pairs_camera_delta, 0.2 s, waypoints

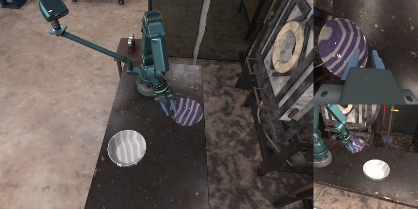R 70 35 953, 35 71 61, -93 22 29, 30. Camera 1480, 1 -59 -80

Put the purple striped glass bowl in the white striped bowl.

position x=+1 y=+2 z=+4
